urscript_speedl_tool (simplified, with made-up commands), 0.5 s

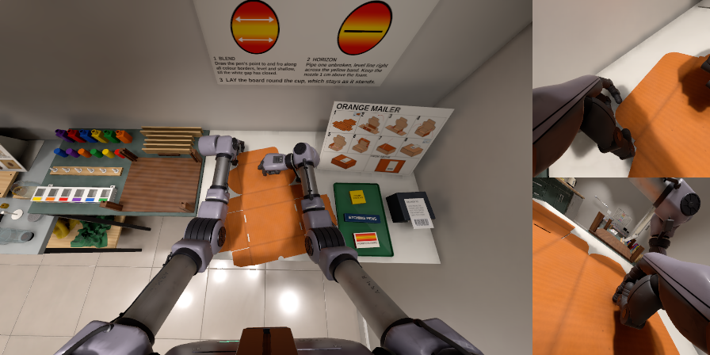R -11 765 319, -39 92 1, -92 -39 6, 0, tips 21 44 80, 20 39 120, 5 43 74, -11 40 66, -27 37 59. L -129 777 408, 18 96 -20, -21 -16 -97, 31, tips 16 -15 109, 24 -79 110, 5 -43 74, -11 -40 66, -27 -37 59. Base. Camera 780, 0 93 36, 100 0 0

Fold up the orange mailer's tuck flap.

right: speedl(in_tool([0.000, 0.000, 0.000, 0.00, 0.00, 0.00]), a=5)
right: rq_move(255)
right: set_thumb([0.000, 0.000, 0.000])
right: set_index([0.000, 0.000, 0.000])
right: set_middle([0.000, 0.000, 0.000])
right: set_ring([0.000, 0.000, 0.000])
right: set_little([0.000, 0.000, 0.000])
left: speedl(in_tool([0.003, 0.005, -0.014, 0.00, 0.00, 0.00]), a=5)
left: rq_move(182)
left: set_thumb([0.000, 0.000, 0.000])
left: set_index([0.002, 0.003, -0.001])
left: set_middle([0.000, 0.000, 0.000])
left: set_ring([0.000, 0.000, 0.000])
left: set_little([0.000, 0.000, 0.000])
set_base([0.000, 0.000, 0.000])
